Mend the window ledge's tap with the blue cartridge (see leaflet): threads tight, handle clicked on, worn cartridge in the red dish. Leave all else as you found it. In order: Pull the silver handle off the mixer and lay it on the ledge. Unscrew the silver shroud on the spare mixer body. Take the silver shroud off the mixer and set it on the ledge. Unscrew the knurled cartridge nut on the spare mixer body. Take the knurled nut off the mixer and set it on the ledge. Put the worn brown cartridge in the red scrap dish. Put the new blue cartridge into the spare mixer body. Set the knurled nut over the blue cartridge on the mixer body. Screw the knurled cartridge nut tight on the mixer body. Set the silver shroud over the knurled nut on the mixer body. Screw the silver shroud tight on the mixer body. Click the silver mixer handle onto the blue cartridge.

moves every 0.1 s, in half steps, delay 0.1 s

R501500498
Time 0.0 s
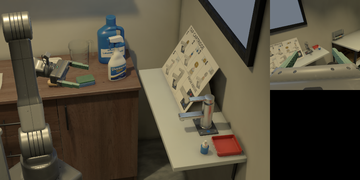C537 R453759618597507479478513403110e403681579

B503497500
B511488500
B522477500
B532467500
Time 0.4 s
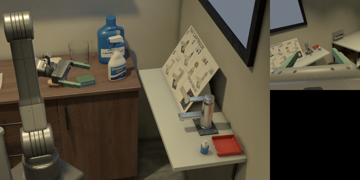C537 R456759618597506479478513403110e406681579

B538461500
B539460500
B536463499
B530469499
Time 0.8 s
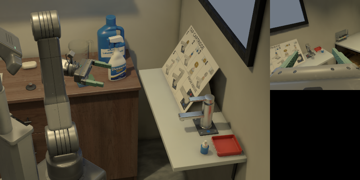C537 R480760621597507478478513403110e427681582

B521478500
B510490500
hold
hold
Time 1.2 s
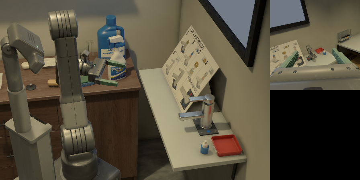C537 R492760622597507478478513403110e441681584

hold
hold
hold
hold
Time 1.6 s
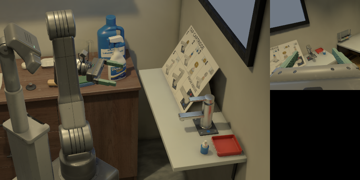C537 R490760622597507478478513403110e440681584

hold
R527504496499498510500
R555508494497494520500
R586512489497492528500
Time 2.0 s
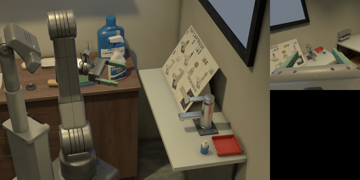C537 R494760622597511479478511403110e442681582

R603516489496488537500
R612518488495484540500
R614518488496482541500
R613516490497480539500
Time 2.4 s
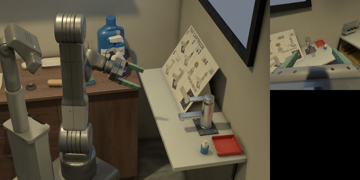C537 R516764620592536487485503401110e451677569

R613516490498478537500
R609514491498476535500
R600514492499478534500
R578508495502482526500
